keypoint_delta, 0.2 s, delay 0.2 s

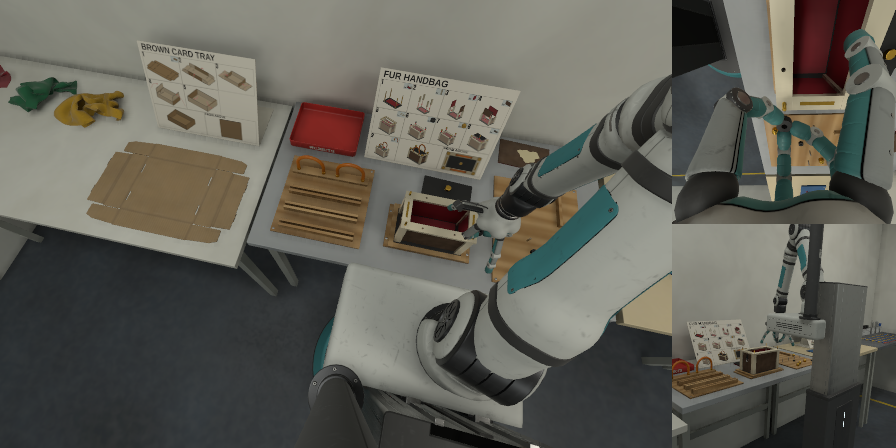R 384 767 300, 0 100 0, 93 1 37, 13, tips 0 -14 132, 94 -30 142, 9 12 132, -8 12 132, -95 -31 142. Base. Camera 938, 0 92 39, 100 0 0

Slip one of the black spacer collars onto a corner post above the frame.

R500510500512500505488500495t500503498i500500500m498498498r502497498l500500500
